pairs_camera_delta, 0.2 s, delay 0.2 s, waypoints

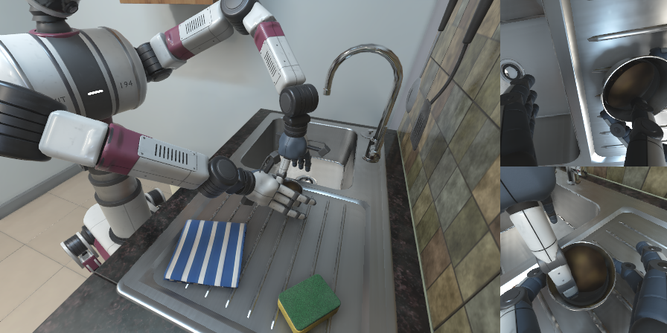R 103 68 648, 75 19 64, 48 51 -71, 76, tips 0 -52 145, 23 78 145, 0 42 146, -23 78 145. L 120 30 704, 1 82 58, -59 47 -65, 126, tips 0 78 144, 23 -74 147, 0 -74 147, -23 -74 147. Camera 1375, 0 -81 -58

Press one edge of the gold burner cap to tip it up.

R: position x=+0 y=+2 z=-2 rotation rx=+0.4 ry=-0.1 rz=-0.1 grip=-15 thumb thumb_x=+0 thumb_y=+31 thumb_z=-4 index index_x=+0 index_y=+0 index_z=+0 middle middle_x=+0 middle_y=-41 middle_z=-12 ring ring_x=+0 ring_y=+0 ring_z=+0 | L: position x=+10 y=-1 z=+16 rotation rx=+2.7 ry=+1.0 rz=-0.5 grip=-6 thumb thumb_x=+0 thumb_y=-14 thumb_z=+5
